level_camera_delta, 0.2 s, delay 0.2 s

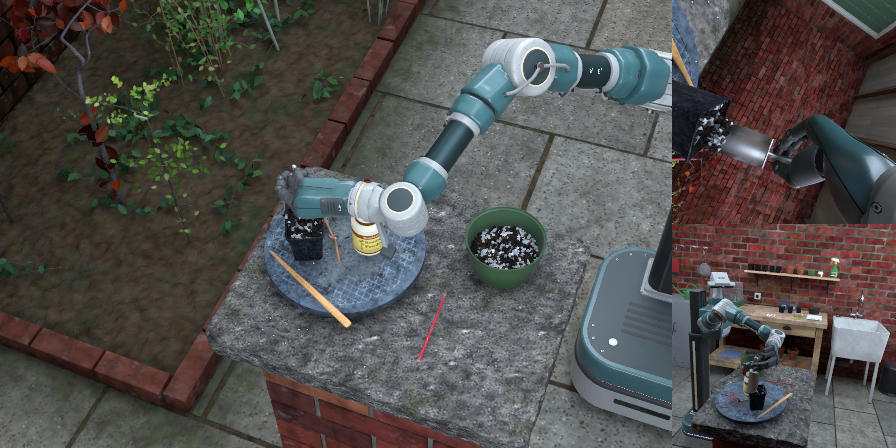R -160 1193 1070, -49 18 85, -87 -9 -48, 5, tips 17 35 124, 25 55 126, 6 56 125, -10 43 56, -22 42 51. Camera 1416, -6 78 63, 100 7 0

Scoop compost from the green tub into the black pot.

R512505473529500512495t503517494i497489495m499493496r500500500l501500501
